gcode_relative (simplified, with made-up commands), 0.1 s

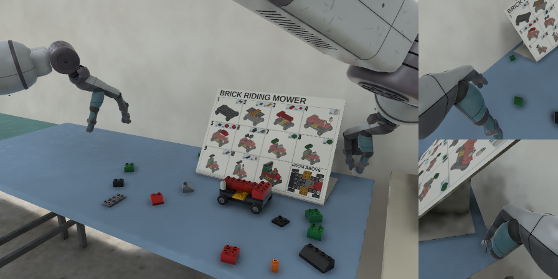R 887 -332 54, 0 -1 -100, 61 79 -1, 1, tips 21 41 153, 24 71 155, 9 54 80. L 559 404 163, -1 1 -100, -99 10 1, 119, tips 21 14 152, 30 -130 154, 6 -130 154. Base. Camera -120 -468 447, 79 53 -31, 56 -83 -1

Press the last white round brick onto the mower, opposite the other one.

T1 G91 G1 X-23.1 Y-9.8 Z9.9 A0.1 B-0.2 C1.8 S0.0
